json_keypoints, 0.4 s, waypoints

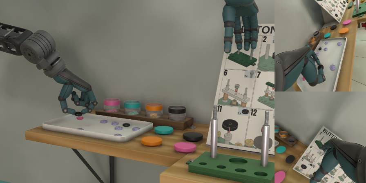R 330 -415 250, 0 0 -100, 100 0 0, 96, tips 15 -12 123, 21 106 124, 4 106 125, -13 107 122. L 296 20 42, -1 1 -100, -76 65 1, 7, tips 18 -31 106, 18 -62 108, 6 -43 67, -10 -41 59. Camera -616 -686 312, 86 48 -17, 49 -87 0
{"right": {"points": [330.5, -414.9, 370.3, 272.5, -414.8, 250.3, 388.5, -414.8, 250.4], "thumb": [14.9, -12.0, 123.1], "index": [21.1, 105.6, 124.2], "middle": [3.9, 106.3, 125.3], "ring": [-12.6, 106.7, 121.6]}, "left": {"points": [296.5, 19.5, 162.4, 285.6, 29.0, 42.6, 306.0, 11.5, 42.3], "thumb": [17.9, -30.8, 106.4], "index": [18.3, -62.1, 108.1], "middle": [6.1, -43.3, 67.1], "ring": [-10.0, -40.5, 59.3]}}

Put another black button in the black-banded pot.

{"right": {"points": [330.3, -414.9, 370.4, 272.3, -414.9, 250.4, 388.3, -414.9, 250.4]}, "left": {"points": [302.1, 10.4, 169.9, 293.8, 17.5, 50.0, 308.9, 4.5, 49.9], "thumb": [18.3, -34.0, 104.9], "index": [18.9, -58.1, 106.4], "middle": [6.1, -44.3, 65.1], "ring": [-10.0, -41.3, 58.0]}}
